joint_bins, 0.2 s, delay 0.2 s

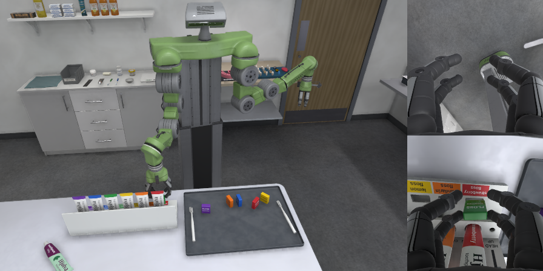R joints 20 -25 82 57 64 -151 -42, 440 -326 91, 0 2 -100, 9 100 2, 35, tips 19 -26 147, 18 26 147, -18 26 147, -18 -27 147. L joints 102 1 92 23 66 -155 113, -15 648 187, 0 0 -100, 86 -51 0, 40, tips 18 28 147, 18 -28 147, -18 -28 146, -18 28 147. Torso joints 781. Base. Camera 1390 -365 1005, -81 21 -55, 26 97 -1

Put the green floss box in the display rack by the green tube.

154 154 110 119 125 132 101 72 128 128 128 128 128 128 128 128 128 128 129 128 128 128 128 128 128 128 128 81 128 128 128 128 128 128 128 128 128 128 128 128 128 128 128 128
